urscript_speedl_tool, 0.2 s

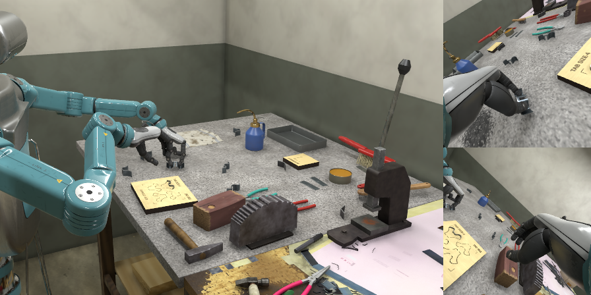R -168 514 1282, 36 88 30, 71 -47 52, 24, tips 15 27 125, 24 67 125, 7 66 125. L -161 689 1667, 2 97 -22, -99 0 -11, 8, tips 16 -30 124, 16 -62 126, 6 -44 66. Base. Camera 717, 1 35 94, 100 -2 0

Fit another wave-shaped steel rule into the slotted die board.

speedl(in_tool([0.000, 0.000, 0.000, 0.00, 0.00, 0.00]), a=5) # right
rq_move(193) # right
set_thumb([0.000, 0.000, 0.000]) # right
set_index([0.000, 0.000, 0.000]) # right
set_middle([0.000, 0.000, 0.000]) # right
speedl(in_tool([0.008, 0.001, -0.005, 0.00, -0.75, 0.00]), a=5) # left
rq_move(255) # left
set_thumb([-0.001, -0.006, -0.002]) # left
set_index([0.001, 0.005, -0.002]) # left
set_middle([0.000, -0.001, -0.009]) # left
set_base([0.000, 0.000, 0.00])
